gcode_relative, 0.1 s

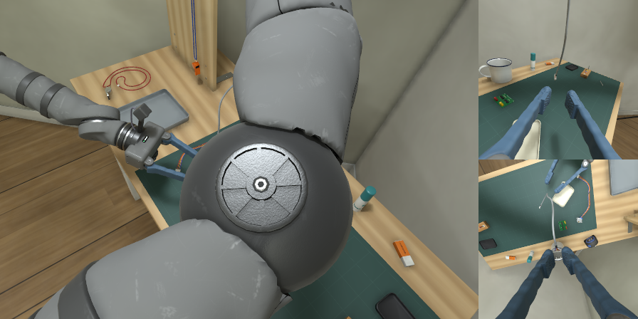R 671 -107 1185, 13 -5 -99, 33 94 0, 14. L 559 -58 922, 34 -92 -20, -94 -34 0, 26. Camera 304 -325 1496, 48 33 -81, 64 -76 7

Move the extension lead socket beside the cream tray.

T1 G91 G1 X0.0 Y0.0 Z0.0 A0.0 B0.0 C0.0 S9.3
